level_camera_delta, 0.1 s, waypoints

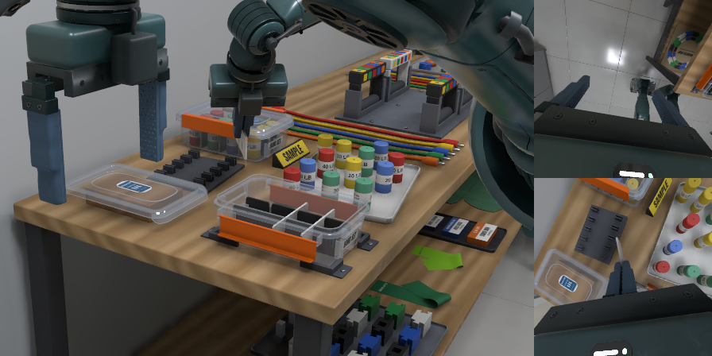R -27 342 1088, -9 86 50, 98 0 18, 2. L -127 213 563, 0 100 0, 50 0 86, 110. Base. Camera 1213, 1 36 93, 100 -4 0

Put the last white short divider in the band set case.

R513502461500526500498 L500500500 B500500500
